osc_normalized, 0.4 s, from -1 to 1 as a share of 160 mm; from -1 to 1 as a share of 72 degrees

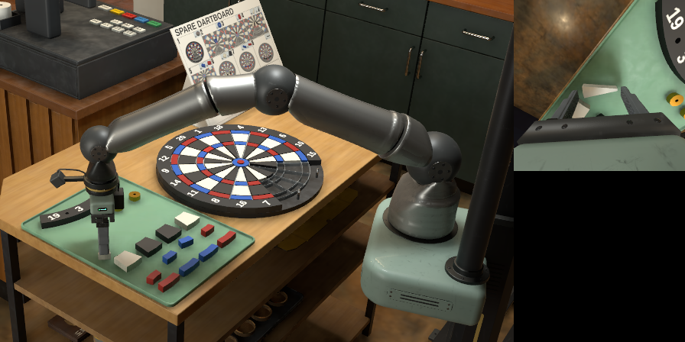R 685 248 41, 0 0 -100, 44 -90 0, 78. Base. Camera 75 1518 1029, 19 -84 -50, -96 -26 7

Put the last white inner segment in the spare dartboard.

[-0.005, -0.004, -0.020, 0.000, 0.000, 0.000, -0.41, 0.000, 0.000, 0.000]
